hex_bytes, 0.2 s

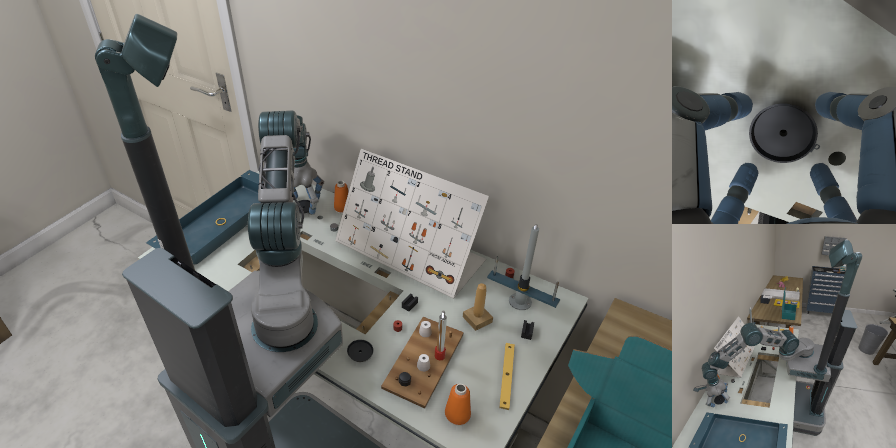R -189 1174 1509, 0 100 0, 58 0 -81, 84, tips 0 -51 157, 51 0 158, 0 51 157, -51 0 157. Base. Camera 1206, -4 65 76, 100 7 0

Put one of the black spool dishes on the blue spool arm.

8067F98568008008007A7800800800800800800800800800800800800800800800
